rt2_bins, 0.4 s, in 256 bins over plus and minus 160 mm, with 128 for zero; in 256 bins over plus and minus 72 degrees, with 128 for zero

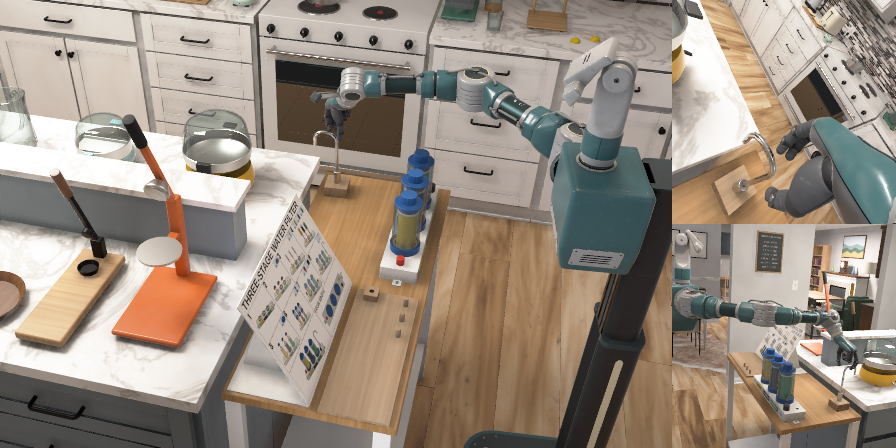R 663 -533 1072, -4 -1 -100, 48 -88 -1, 43, tips 15 18 125, 24 75 125, 6 76 125, -10 41 66, -21 40 59. Base. Camera 417 1376 2185, 10 -79 -60, -99 -14 2

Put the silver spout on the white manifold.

0 128 128 102 128 128 128 141 128 128 128 128 128 128 128 128 128 128 128 128 128 128 128 128 128 128
